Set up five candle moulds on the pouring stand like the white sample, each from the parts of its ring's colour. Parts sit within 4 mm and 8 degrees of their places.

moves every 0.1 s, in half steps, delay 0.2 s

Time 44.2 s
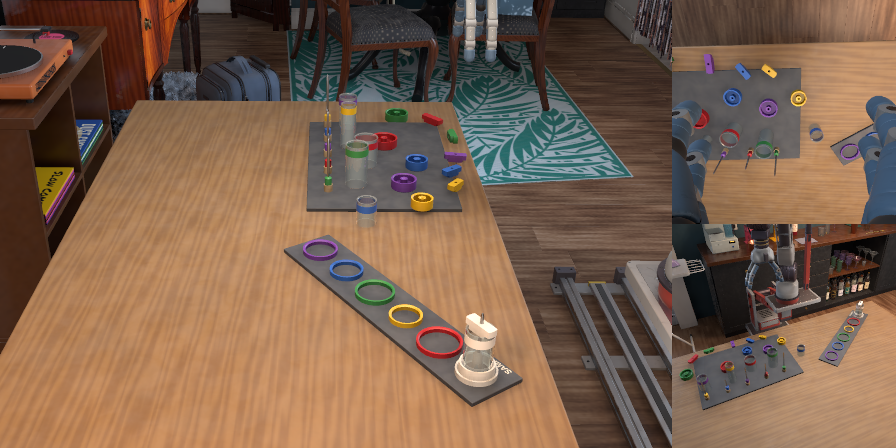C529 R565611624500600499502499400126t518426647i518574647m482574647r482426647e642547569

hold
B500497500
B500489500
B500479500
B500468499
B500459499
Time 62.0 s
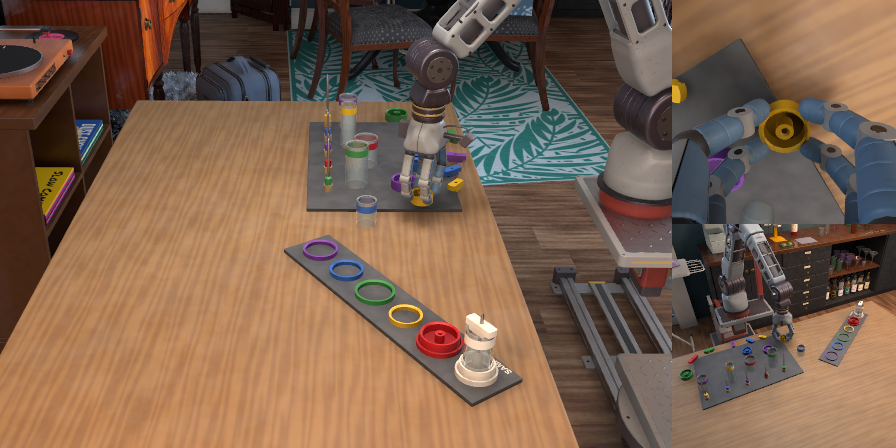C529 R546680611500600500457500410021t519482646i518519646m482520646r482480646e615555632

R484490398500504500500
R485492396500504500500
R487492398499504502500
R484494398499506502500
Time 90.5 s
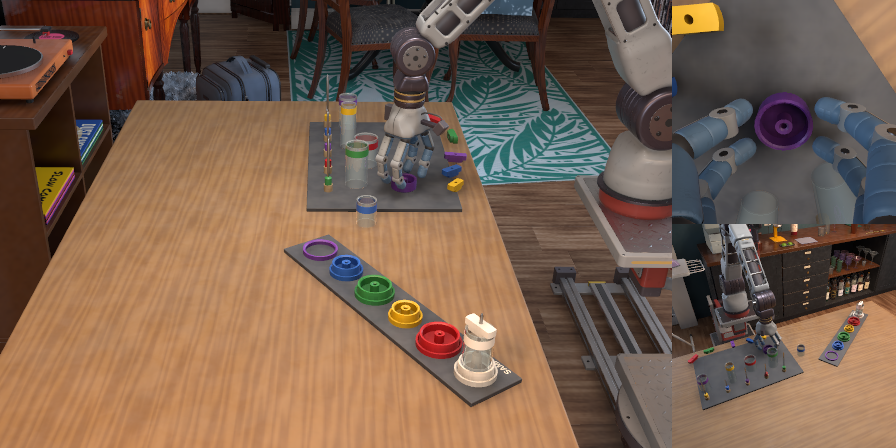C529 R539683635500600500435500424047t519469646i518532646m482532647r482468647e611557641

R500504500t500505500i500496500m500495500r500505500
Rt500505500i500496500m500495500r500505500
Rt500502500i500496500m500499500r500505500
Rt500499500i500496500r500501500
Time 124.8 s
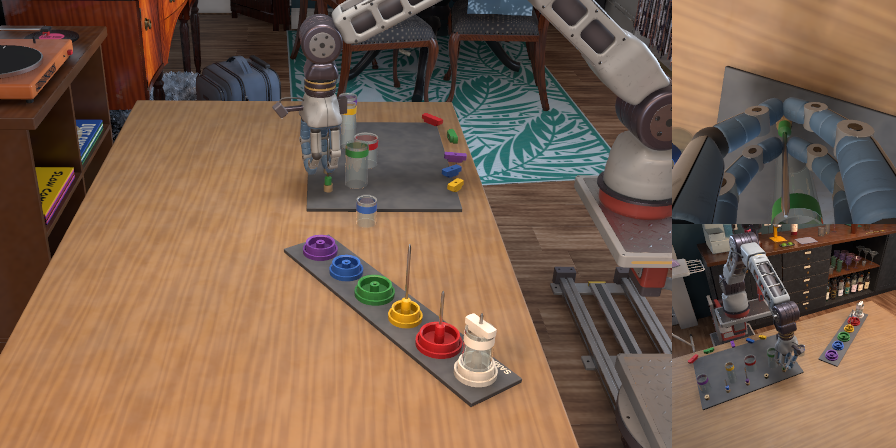C529 R497676629500600500467500594000t518494647i518506647m482509647r482492647e585577637

hold
R500496500
R500486500t500504498i500493497
R501474493
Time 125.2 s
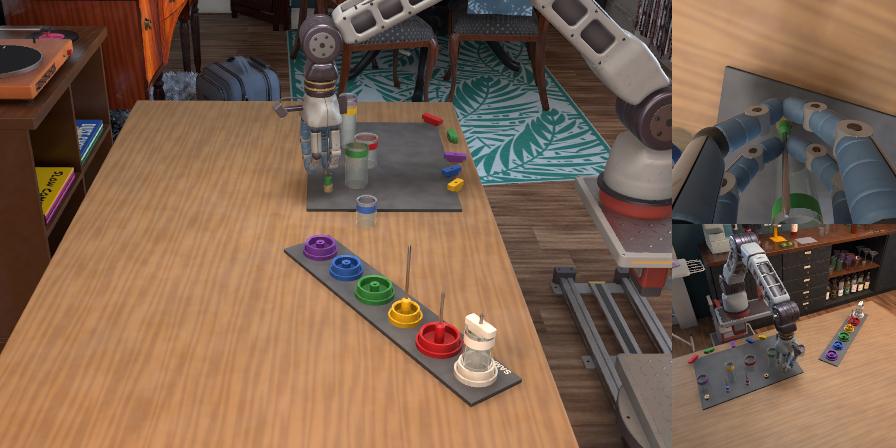C529 R497675629500600500467500594000t518494647i518506647m482509647r482492647e585577637

R505464478
R512466453i500494497
R518474422t500503498
R523482401
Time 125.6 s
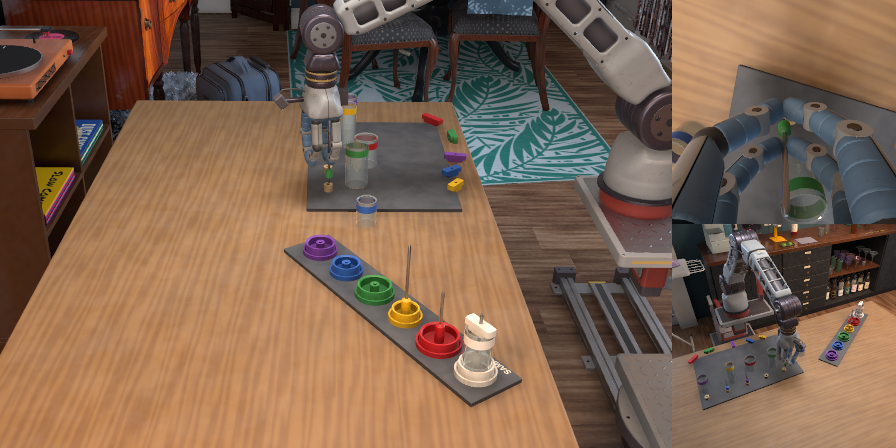C529 R498669624500600500467500594000t518494647i518506647m482509647r482492647e587575635

R523486393
R522490392
R523492391
R525494392499500502500
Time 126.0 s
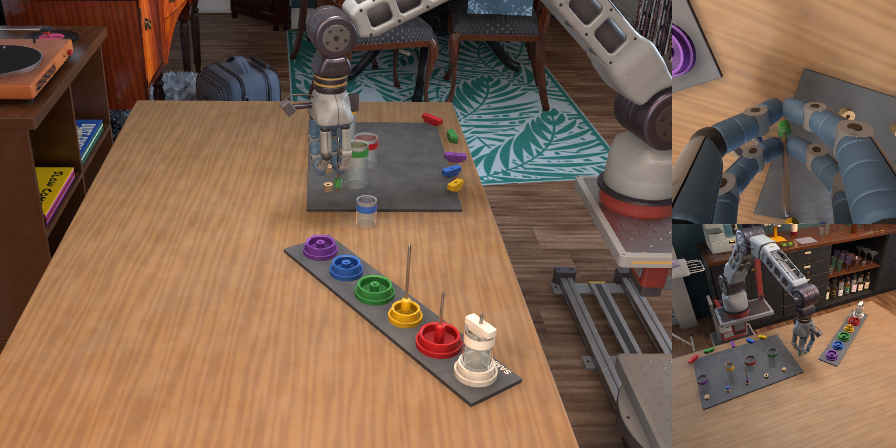C529 R502666605500600500467500594000t518493647i518505647m482509647r482492647e590574628

R525494392t500503498
R523494393i500495497
R523496393500500500500
R525496392i500496498
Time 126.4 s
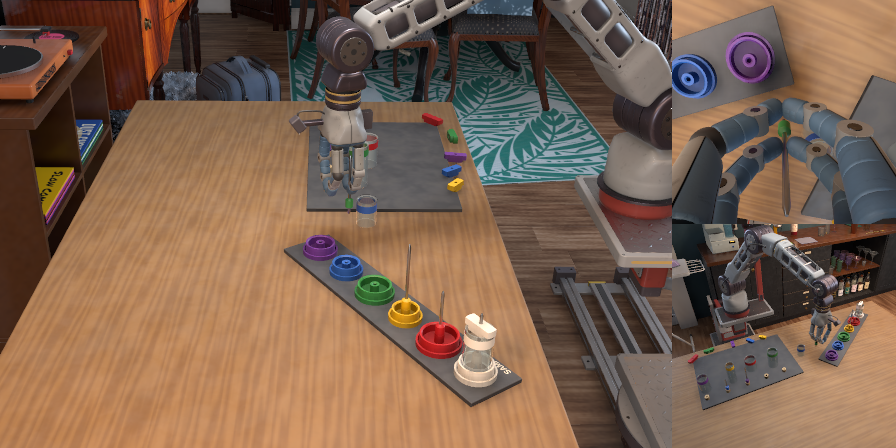C529 R507664581499600500467499594000t518493646i518505647m482509647r482492647e592574617

R523498391
R523500393499500502500
R523502393
R521506402
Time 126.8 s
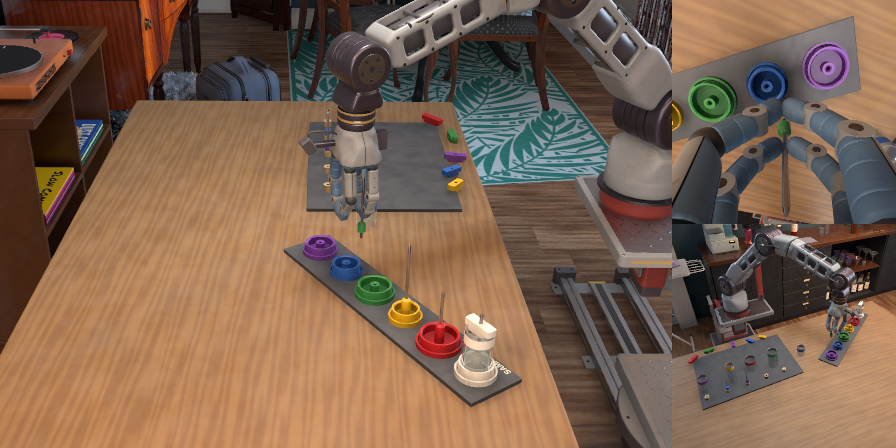C529 R512663557499600501467499594000t518493646i518506646m482509647r482492647e593579605

R518516420t500502498
R512522446
R506524474500500500500t500502499
R499520494
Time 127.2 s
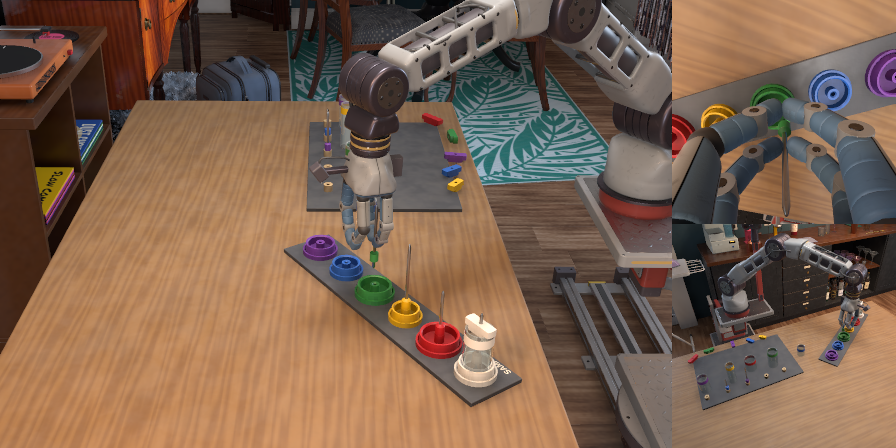C529 R517666538498600501467499594000t518493646i518505646m482509647r482492647e593586594

hold
Rt500503499
hold
R500500500
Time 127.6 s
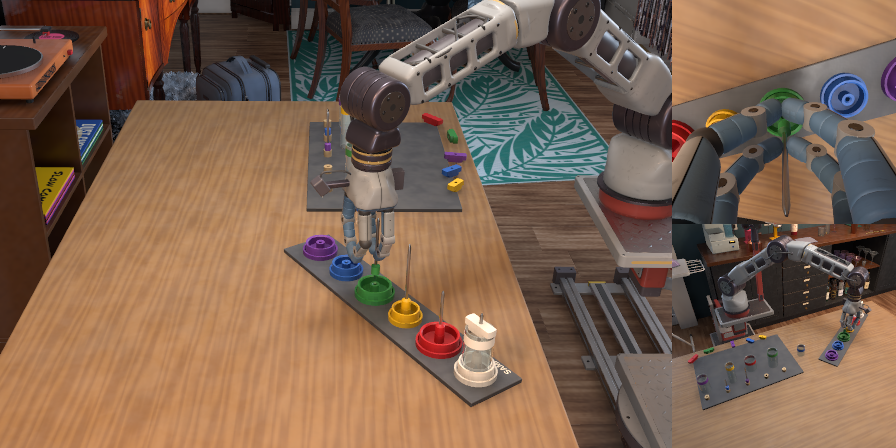C529 R517669536498600501467499594000t518492646i518505646m482509647r482492647e592589592

R500502500
R501506498
R501508498
R500510497
R500510497i500497498
R500510500
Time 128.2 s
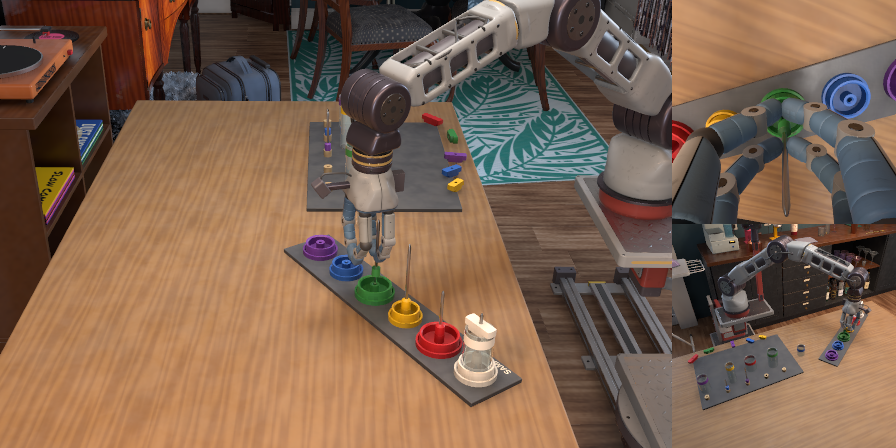C529 R517670536498600501467499594000t518492646i518505646m482509647r482492647e592589592

R500508500
R500508500
R500508500i500496499
R500510500t500502499
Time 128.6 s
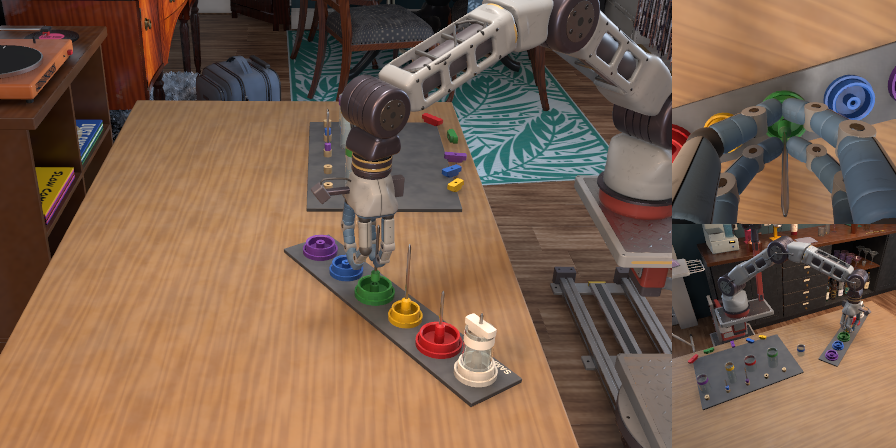C529 R517672536498600501467499594000t518493646i518506646m482509647r482492647e592590592

R500508500
hold
R500500500
hold
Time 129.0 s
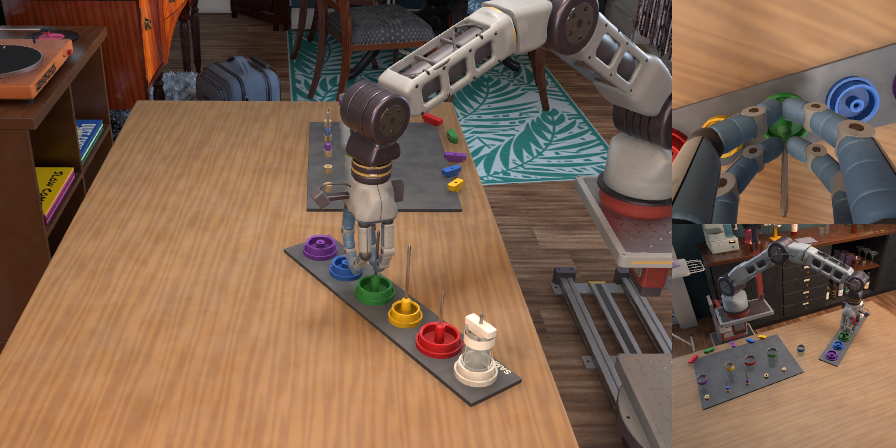C529 R517674536498600501467499594000t518492646i518505646m482509647r482492647e592590591

hold
R500498500t500501499i500498499m500495498r500505498
Rt500494500i500506500m500502499r500498499
R500498500t500486501i500516501m500509500r500490500
R500496500t500485501i500518501m500512500r500487500
Rr500489500
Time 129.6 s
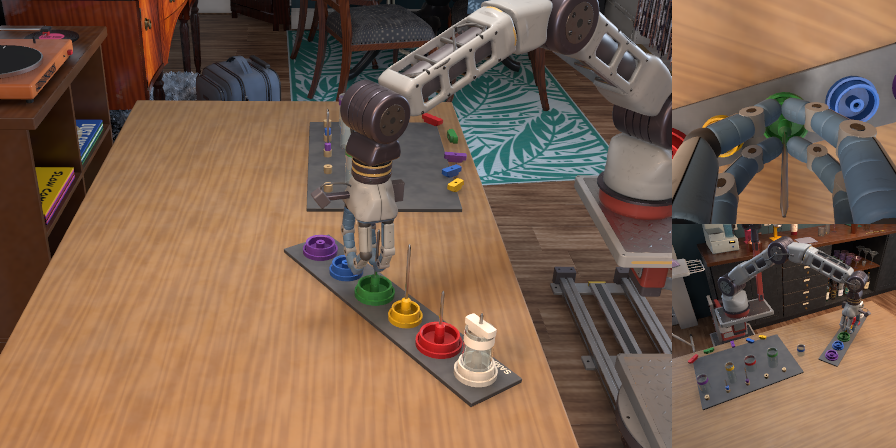C529 R517674536498600501467499594008t518486646i518510646m482511647r482489647e592590591

R500494500t500496500i500506500
R500482500
R500464500t500501500
R500436503i500499500
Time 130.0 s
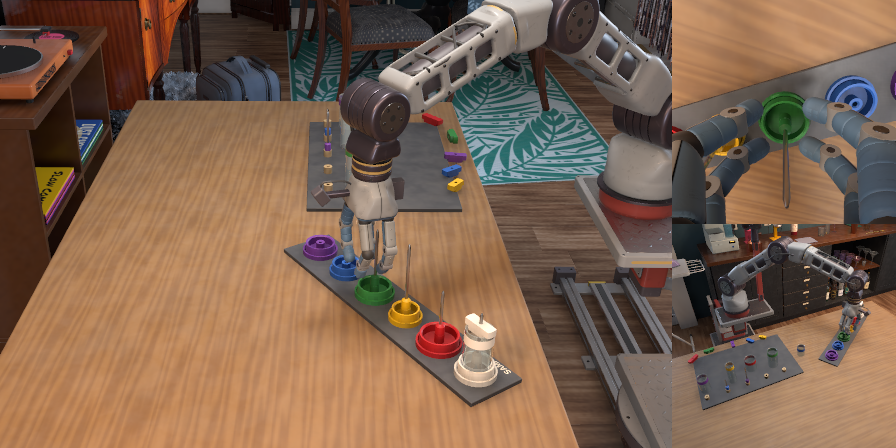C529 R517672536498600501467499594031t518476647i518523647m482521647r482479647e592590592

R498412509500502500500
R497408533t500501500
R494420559501502498500t500501500i500499500
R489436581501504498500
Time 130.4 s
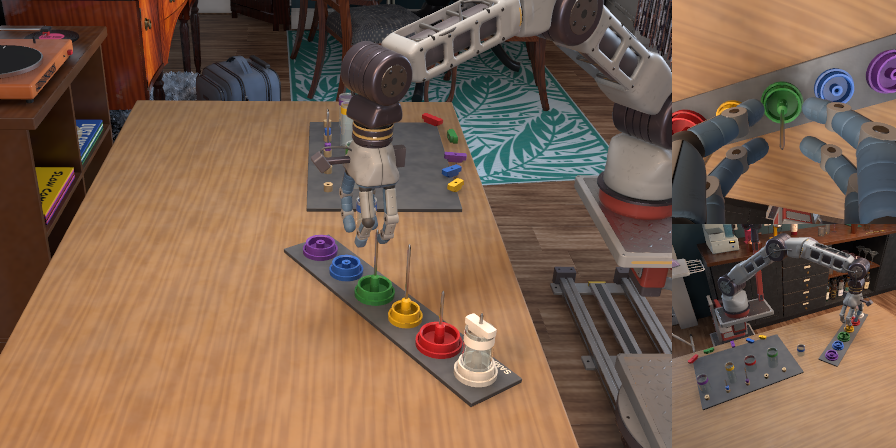C529 R517655539498600501467499595029t518477647i518522647m482521647r482478647e594585595

R487456594500504500500
R486470604500504500500
R487478607500504500500
R485484606501504498500
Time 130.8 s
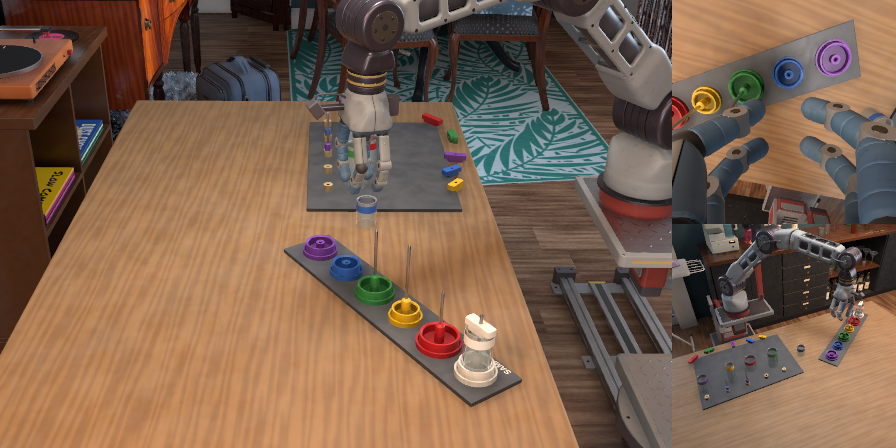C529 R514644559498600501470499595027t518478647i518522647m482521647r482478647e597575606

R487488607501506498500
R485494608500506500500
R485494608502504501500
R484498607503506500500
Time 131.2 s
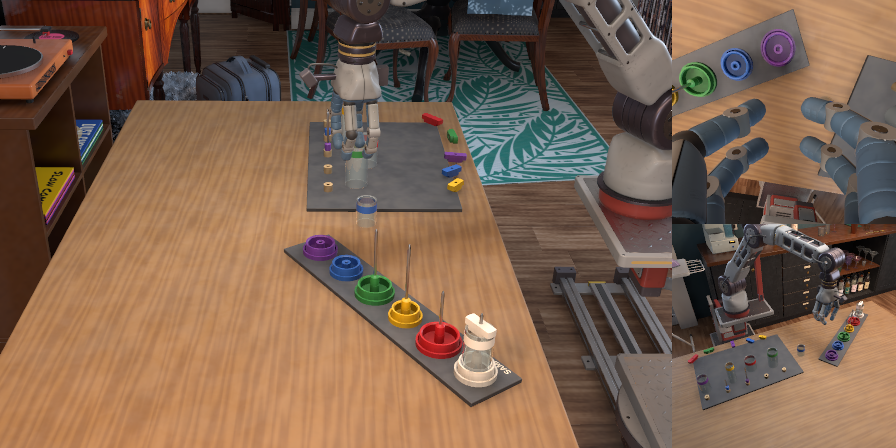C529 R512642579499600500474499596027t518478647i518522647m482521647r482478647e598570615

R485498606501506498500
R485502608500506500500
R485504608500506500500
R485506608500506500500
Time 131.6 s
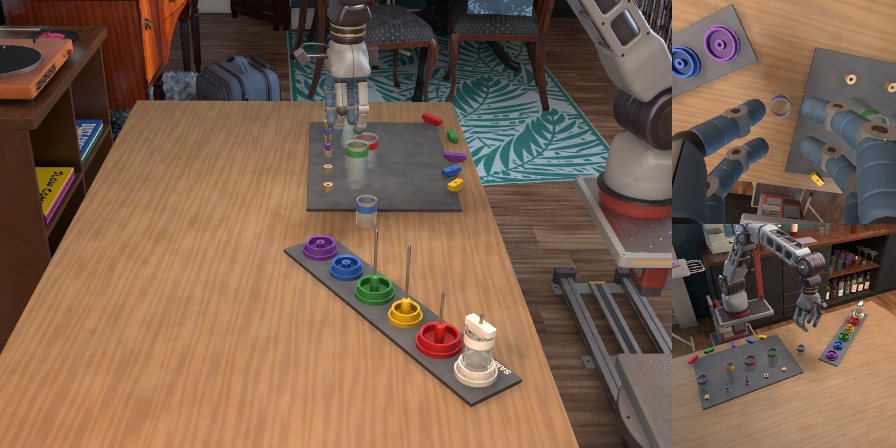C529 R508641605499600500478499598027t518478647i518522647m482521647r482478647e600565629

R487508607500506500500
R485508606
R485510606501504498500
R485512606501506498500
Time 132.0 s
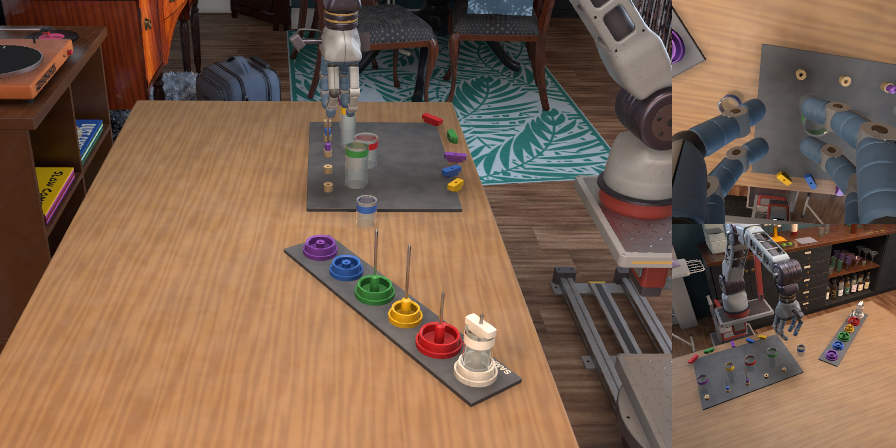C529 R505642626499600500482500598027t518478647i518522647m482521647r482478647e599565636

R485514606500506500500
R485518606502506501500
R485520606502506501500
R485524606500504500500
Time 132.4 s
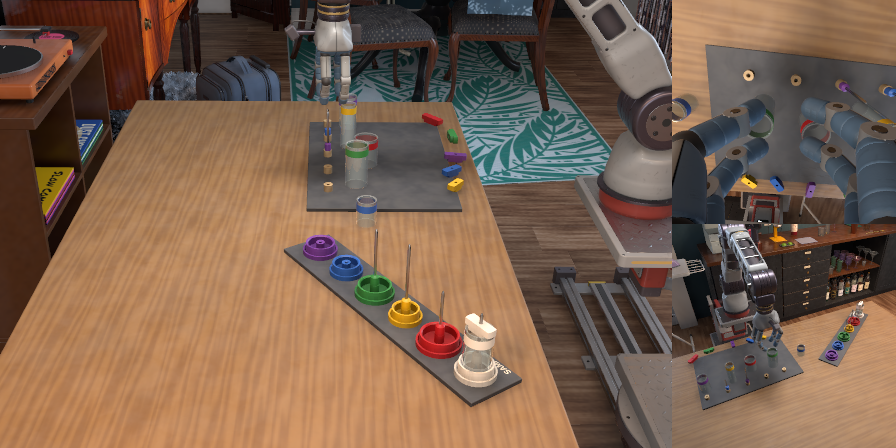C529 R502645649500600500486500599027t518478647i518522647m482521647r482478647e596566645

R486528604500504500500
R488534602501504498500
R486540598501504498500
R486552591500504500500
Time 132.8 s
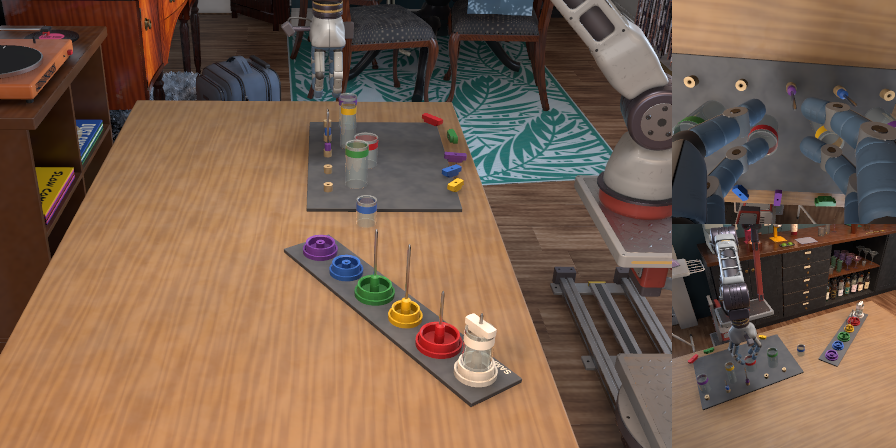C529 R499651672500600500489500599027t518478647i518522647m482521647r482478647e592571655

R489560581502504501500
R494566556
R495564529500502500500
R496548512
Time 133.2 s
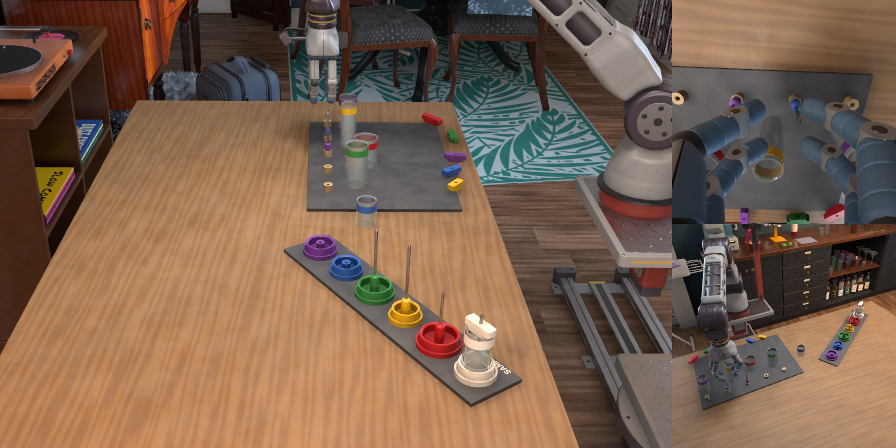C529 R496663691500600500492500600027t518478647i518522647m482521647r482478647e586578665

R499530504
R500512500502500501500
R501504498
hold
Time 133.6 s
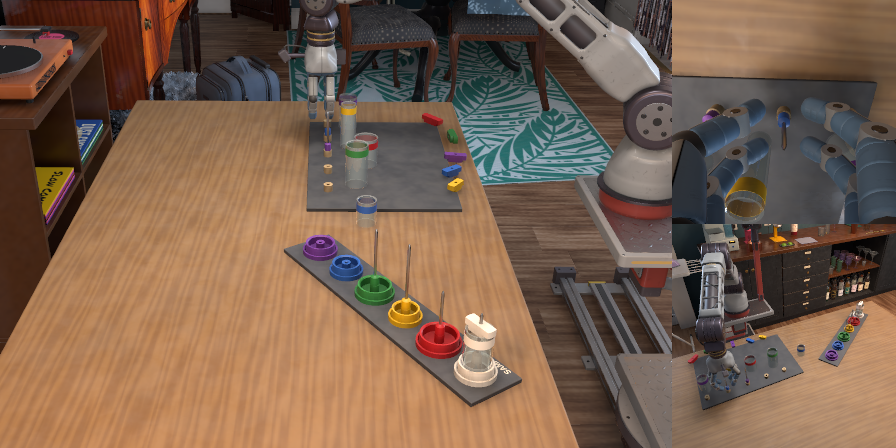C529 R496672693500600500493500600027t518478647i518522647m482521647r482478647e583582668

hold
Rt500502500i500498500m500497500r500502500
R497504500t500505500i500494500m500494500r500505500
R497510500
R497512500t500505500i500494500m500494500r500505500
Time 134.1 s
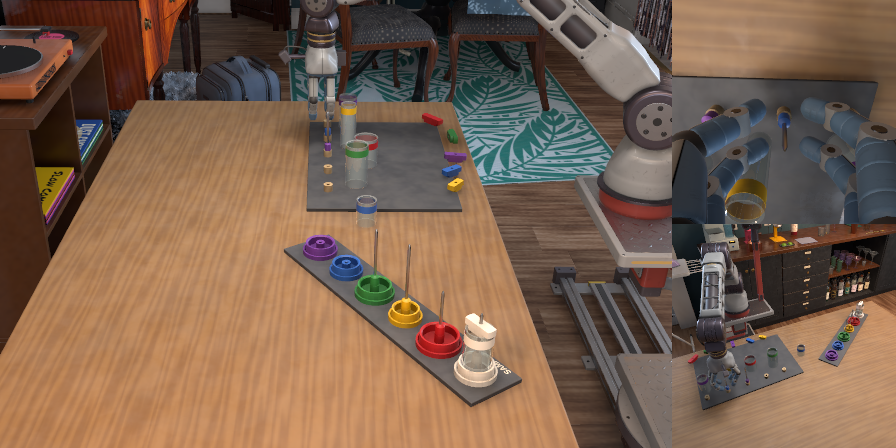C529 R496672693500600500493500600025t518479647i518521647m482520647r482479647e584582668

R498510499t500505500i500494500m500494500r500505500
R498512499t500505500i500494500m500494500r500505500
R500512500t500505500i500494500m500494500r500505500
Rt500505500i500494500m500494500r500505500
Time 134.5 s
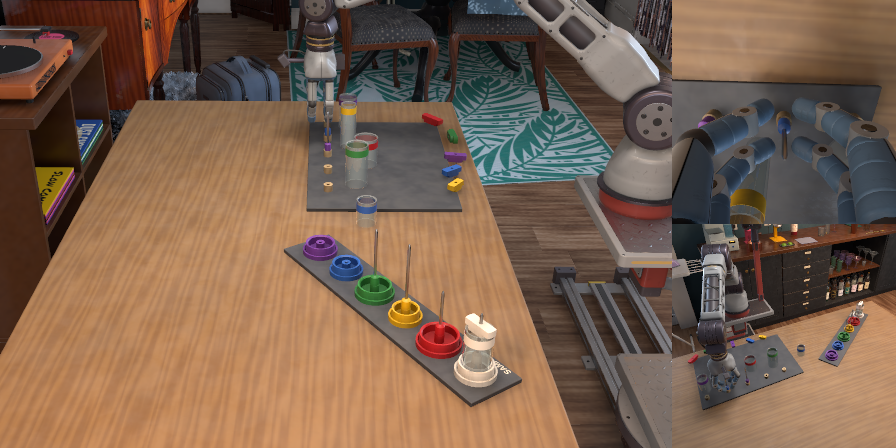C529 R495675693500600500493500600010t518487647i518513647m482512647r482486647e583583668

Rt500505500i500494499m500494499r500505500
Rt500505500i500495499r500505500
Rt500503500i500499499m500498499r500502499
Rt500503498i500494497m500492496r500508496
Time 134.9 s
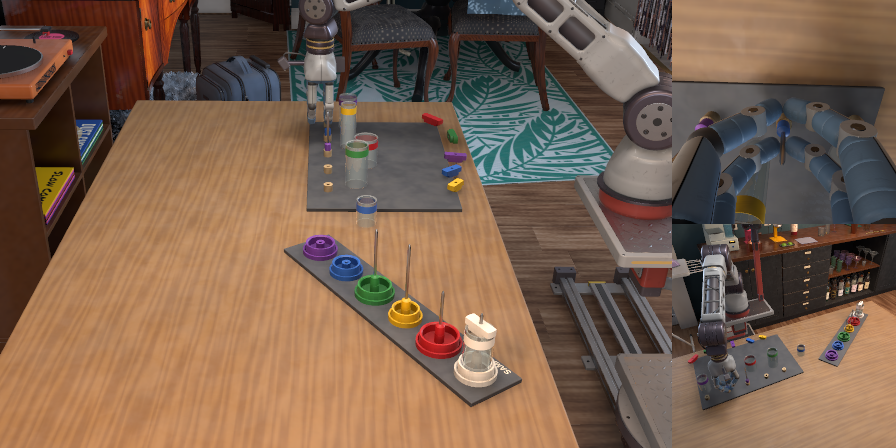C529 R496676693500600500493500600000t518492647i518507647m482508647r482489647e582583668

Rt500503498i500493497m500491496
Rt500502498i500494498m500492497r500506497
Rt500502499i500496498m500493497r500505498
R500498500t500502499
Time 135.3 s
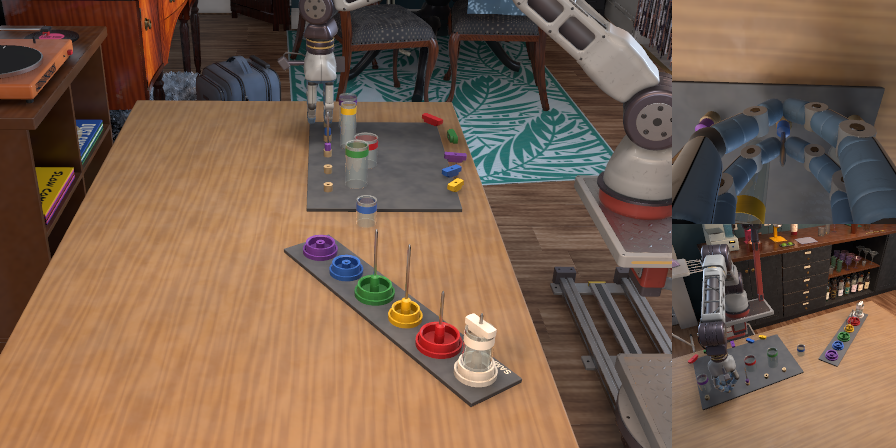C529 R496676693500600500493500600000t518493646i518506646m482507647r482490647e582583668

R500490500r500506498
R500476500
R500454497
R499434494
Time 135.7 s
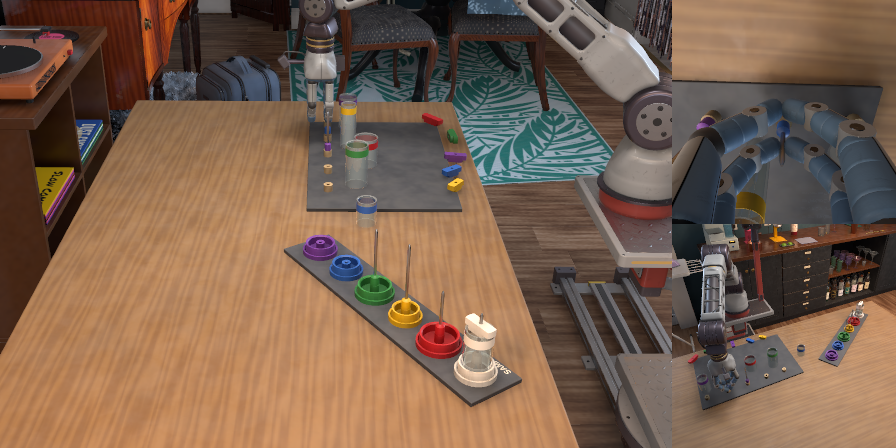C529 R496674693500600500493500600000t518493646i518506646m482507647r482490647e583583668

R502414481
R503404467
R505410443
R507428424
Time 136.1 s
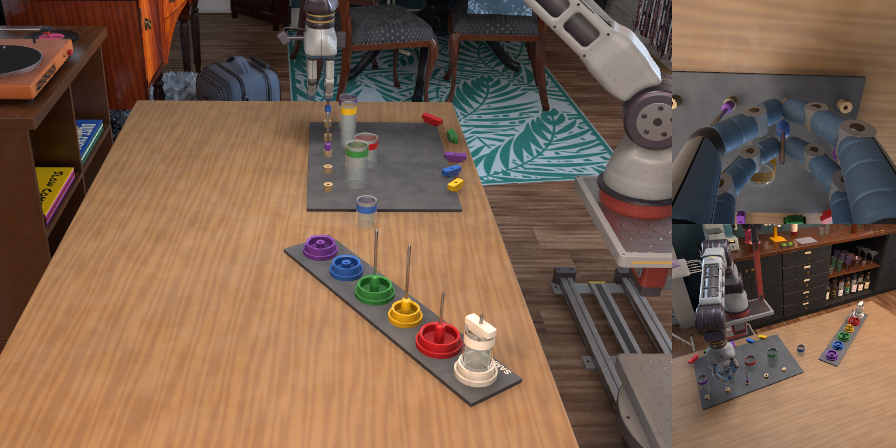C529 R496659690500600500493500600000t518493646i518506646m482507647r482490647e585580666

R506448405
R508466397
R509482389500500500500
R509490389
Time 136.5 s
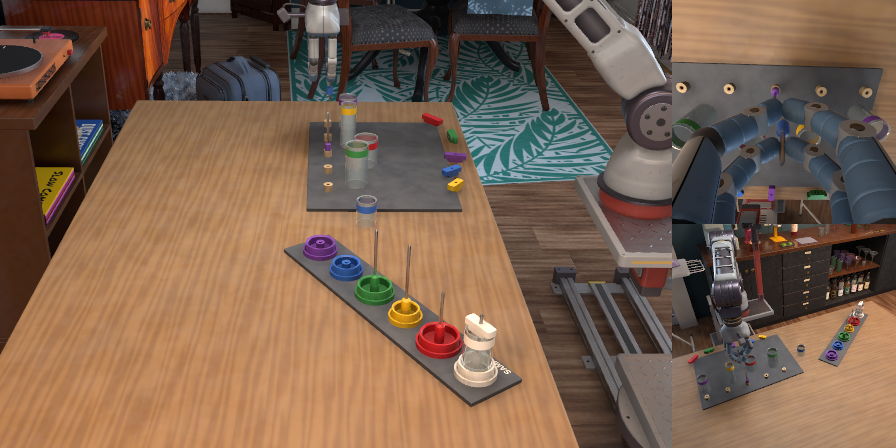C529 R497644673500600500493500600000t518493646i518506646m482507647r482490647e590573658

R507500388
R507506388
R509512389
R509512389
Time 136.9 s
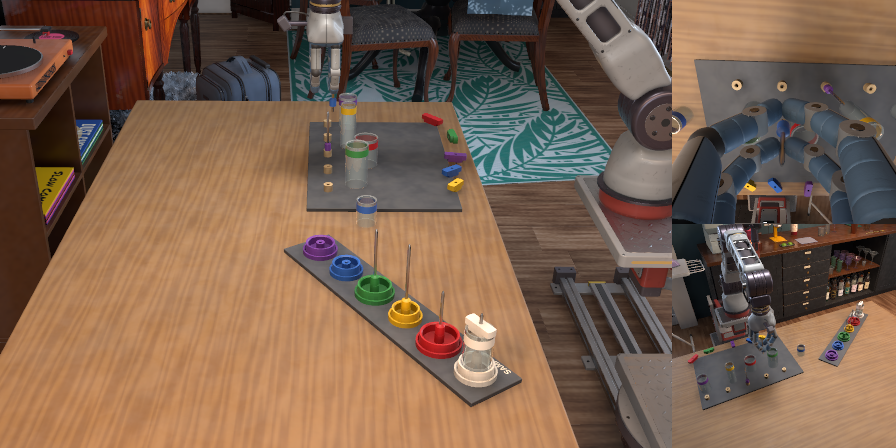C529 R499643645500600501493499600000t518493646i518506646m482507647r482490647e593569645

R509516389
R507520391499500502500
R507522391
R507522391
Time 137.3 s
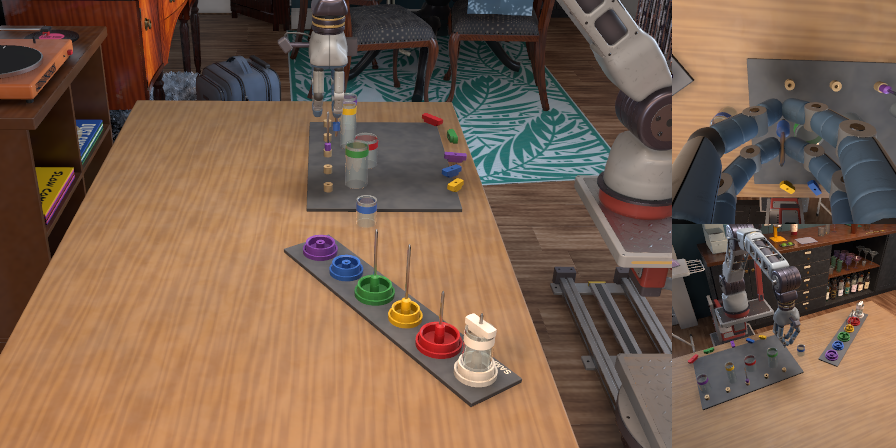C529 R500646624500600501492499600000t518493646i518506646m482507647r482490647e594569637

R507524391500500500500
R507526391
R507528391
R506530393
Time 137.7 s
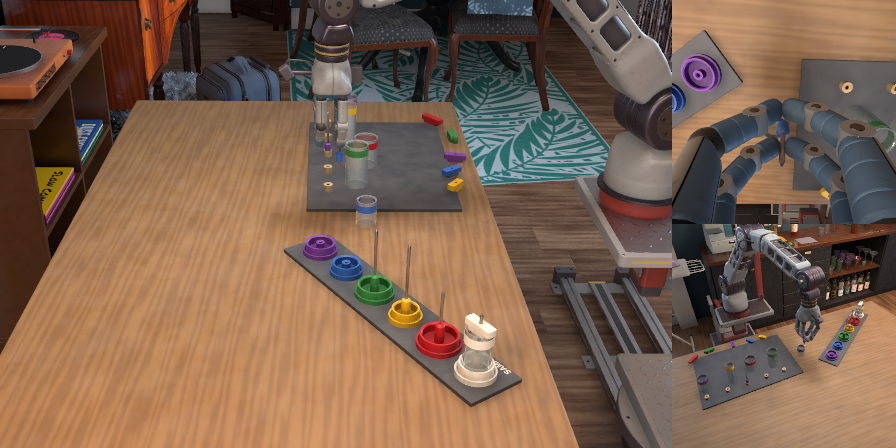C529 R502651601499600501493499600000t518493646i518506646m482507647r482490647e593571627

R508528394
R508532394
R508532394
R508534397
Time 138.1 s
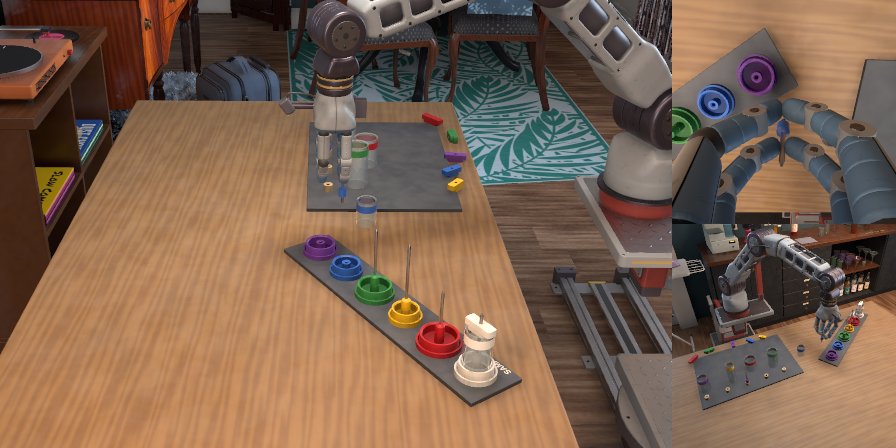C529 R504658574499600502493498600000t518493646i518506646m482507647r482490647e590579612

R506534413
R505534433t500502499
R503530464
R502524488
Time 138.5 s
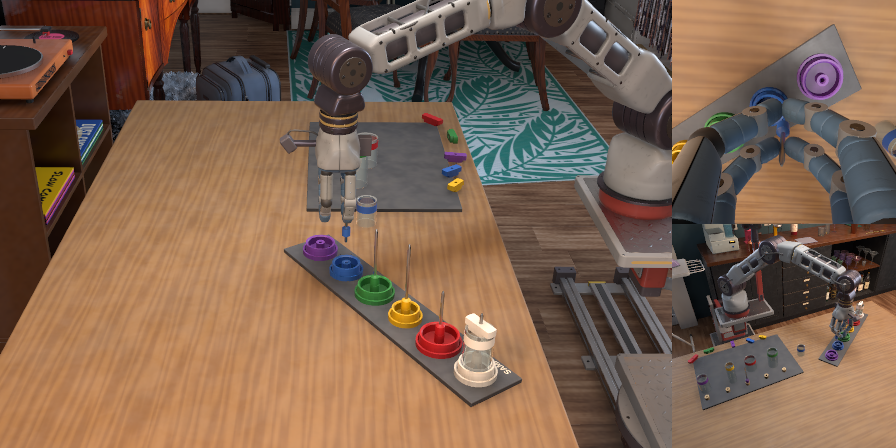C529 R505665557499600502493498600000t518493646i518506646m482507647r482490647e587586603

R500514500
hold
hold
hold
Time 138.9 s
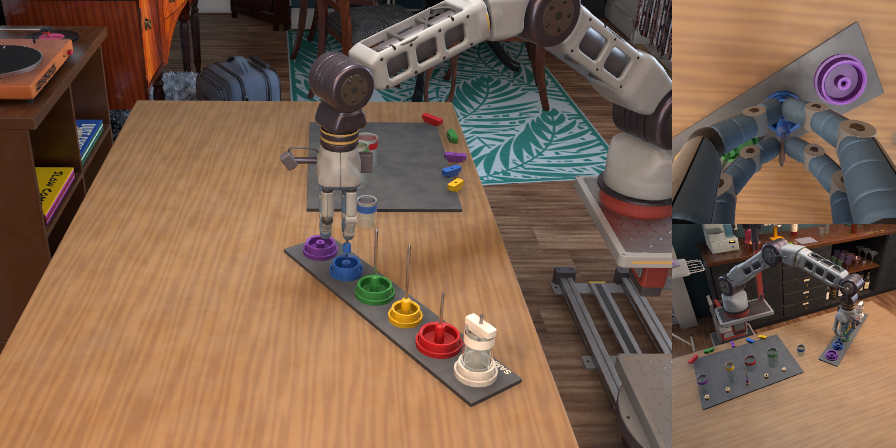C529 R506669554499600501493499600000t518493646i518506646m482507647r482490647e586589600

R499502502499500502500
R499506502
R500508503497500500500
R500510503496500502500
R500508503
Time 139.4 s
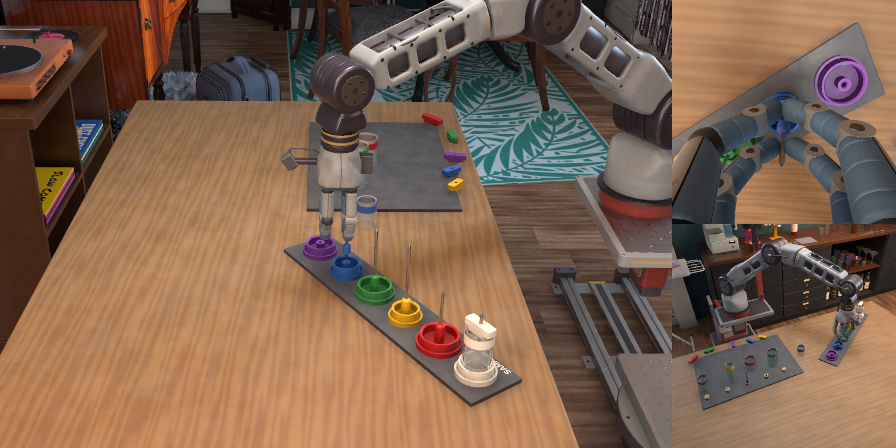C529 R505670554499600501493499600000t518493646i518506646m482507647r482490647e587589601

R500508500
R500510500
R500510500
R500510500
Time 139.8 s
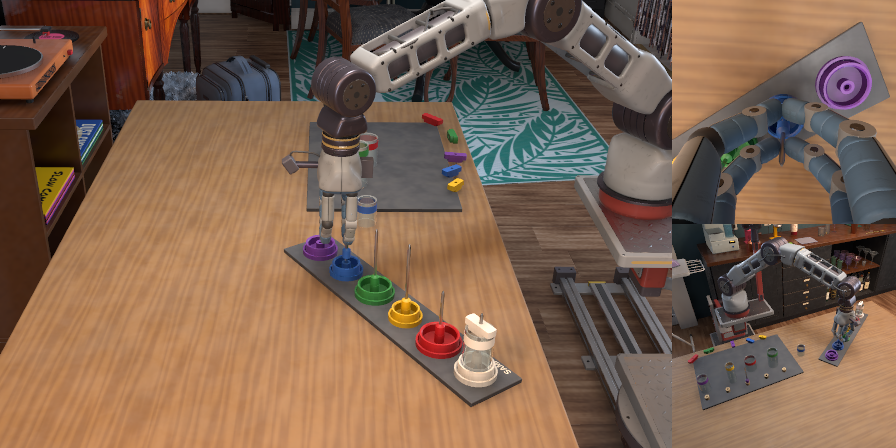C529 R505672554498600499493501600000t518493646i518506646m482507647r482490647e587588601

R500508500
R500506500
hold
R500502500
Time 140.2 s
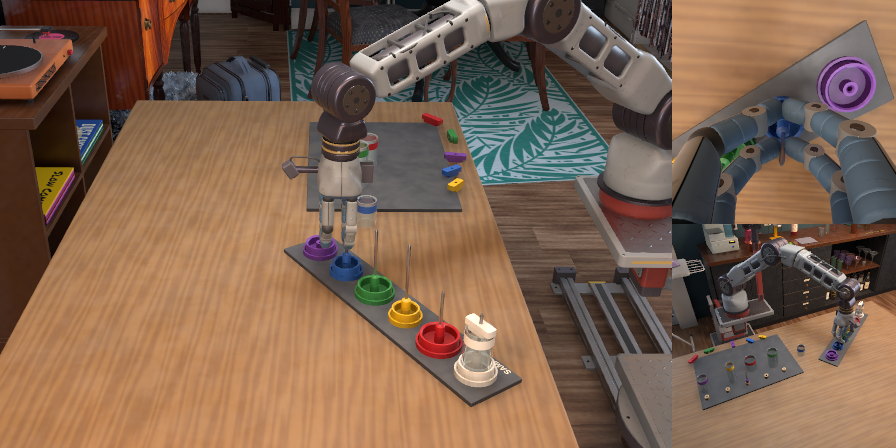C529 R506674554498600499493501600000t518493646i518506646m482507647r482490647e587588601

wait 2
Rm500494498
Rt500500499i500498499m500496498r500504498
R500498500t500494500i500506500m500503499r500498499
R500496500t500488501i500514501m500512500r500491500
Rt500488501i500515501m500514500r500489500
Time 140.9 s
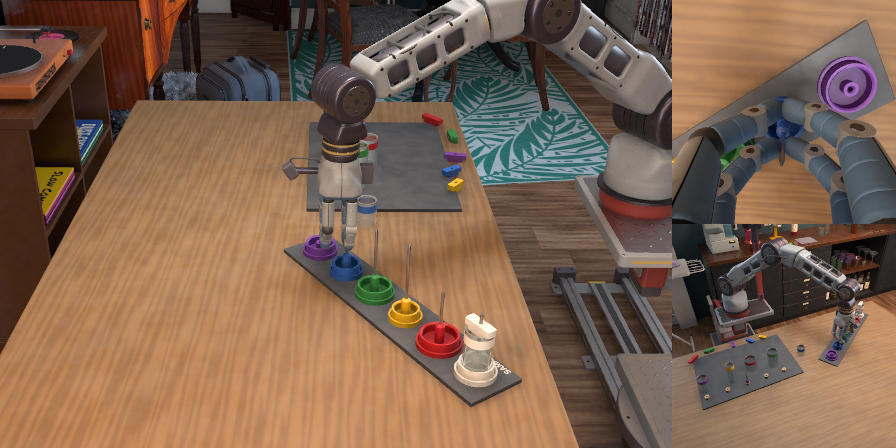C529 R506674554498600499493501600000t518492646i518506646m482507647r482490647e587588601

R500498500
R500496500
R500488500
R500474500
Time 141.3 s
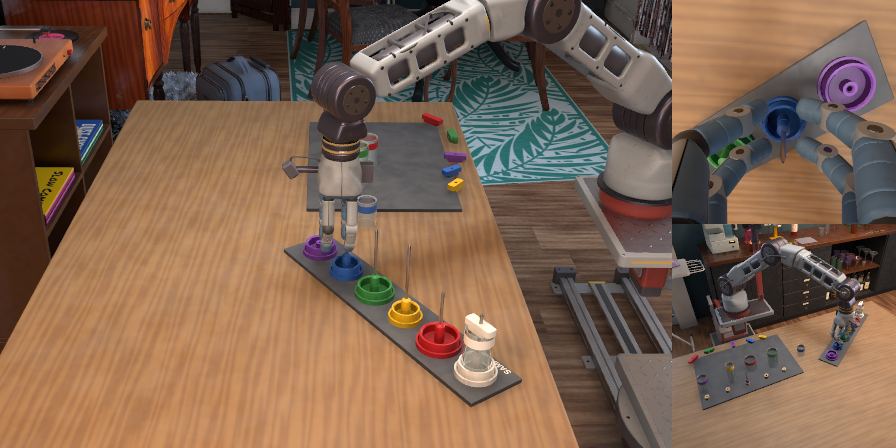C529 R506674554498600499493501600024t518479647i518520647m482520647r482479646e587588601

R498458512
R498444532
R496442560
R494456585
